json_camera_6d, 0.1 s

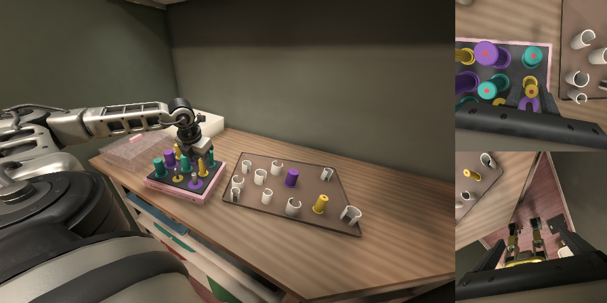R 283 124 111, 0 83 56, 72 39 -58, 110. L -92 41 545, 14 68 72, 86 28 -43, 34. Base. Head 44 34. Camera 435, 0 -83 -56
{"right": {"position": [0.283, 0.124, 0.111], "rotation": [0.697, -0.399, 0.596, 0.717, 0.389, -0.578], "gripper": 0.110}, "left": {"position": [-0.092, 0.041, 0.545], "rotation": [0.495, -0.679, 0.542, 0.858, 0.283, -0.429], "gripper": 0.034}, "base": [0.000, 0.000, 0.000], "head": [0.771, 0.591]}

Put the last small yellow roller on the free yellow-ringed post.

{"right": {"position": [0.283, 0.124, 0.111], "rotation": [0.697, -0.400, 0.596, 0.717, 0.388, -0.578], "gripper": 0.110}, "left": {"position": [-0.092, 0.031, 0.538], "rotation": [0.495, -0.680, 0.542, 0.858, 0.283, -0.428], "gripper": 0.034}, "base": [0.000, 0.000, 0.000], "head": [0.770, 0.592]}
